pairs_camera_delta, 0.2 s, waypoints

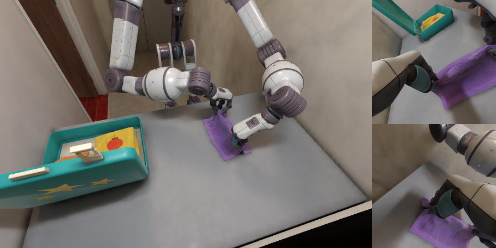R 168 -71 856, 6 63 78, 95 -28 16, 0, tips 21 43 154, 31 61 154, 5 61 154. L 230 81 730, 4 63 78, 95 -27 17, 0, tips 21 -45 155, 29 -64 155, 6 -63 154. Base. Camera 690, 2 -65 -76

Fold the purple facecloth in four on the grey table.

R: position x=+0 y=-7 z=-7 rotation rx=+0.6 ry=+1.3 rz=-1.1 thumb thumb_x=+4 thumb_y=+30 thumb_z=-11 index index_x=-2 index_y=-17 index_z=-8 middle middle_x=+1 middle_y=-6 middle_z=-3 | L: position x=+0 y=-6 z=-8 rotation rx=+0.7 ry=+1.7 rz=-1.4 grip=+1 thumb thumb_x=+4 thumb_y=-32 thumb_z=-12 index index_x=-1 index_y=+20 index_z=-8 middle middle_x=+1 middle_y=+7 middle_z=-4
